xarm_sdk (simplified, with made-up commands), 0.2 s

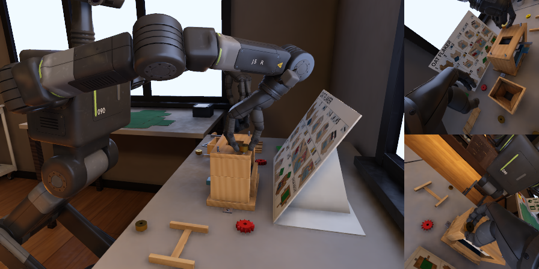R 508 -71 167, 0 0 -100, -99 -10 1, 18, tips 15 30 124, 24 63 125, 6 61 125, -10 43 56, -22 42 51. L 446 255 222, 0 0 -100, -85 53 0, 26, tips 15 -26 124, 24 -67 125, 6 -67 125, -10 -40 66, -22 -39 59. Base. Camera 574 -701 377, -25 93 -28, 97 25 -2
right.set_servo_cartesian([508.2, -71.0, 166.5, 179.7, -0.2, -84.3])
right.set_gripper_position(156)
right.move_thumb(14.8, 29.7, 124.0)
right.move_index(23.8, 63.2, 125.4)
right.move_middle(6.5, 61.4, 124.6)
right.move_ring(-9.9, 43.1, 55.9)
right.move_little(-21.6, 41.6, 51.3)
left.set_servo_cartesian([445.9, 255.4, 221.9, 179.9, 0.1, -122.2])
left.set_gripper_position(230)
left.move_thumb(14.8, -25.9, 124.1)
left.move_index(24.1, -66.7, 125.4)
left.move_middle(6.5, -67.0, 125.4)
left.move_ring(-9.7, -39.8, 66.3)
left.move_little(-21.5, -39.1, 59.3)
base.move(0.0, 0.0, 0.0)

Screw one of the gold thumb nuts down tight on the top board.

right.set_servo_cartesian([510.2, -70.6, 165.5, 179.9, 0.2, -108.3])
right.set_gripper_position(22)
right.move_thumb(16.8, 42.7, 120.9)
right.move_index(21.8, 53.2, 122.4)
right.move_middle(6.2, 56.7, 122.7)
right.move_ring(-10.1, 43.4, 55.6)
right.move_little(-21.2, 41.6, 51.3)
left.set_servo_cartesian([445.9, 255.2, 222.0, 179.9, 0.1, -122.2])
left.set_gripper_position(233)
left.move_thumb(14.7, -25.8, 124.1)
left.move_index(24.0, -66.0, 125.5)
left.move_ring(-9.7, -39.8, 66.4)
left.move_little(-21.4, -39.2, 59.3)
base.move(0.2, 0.0, 0.0)
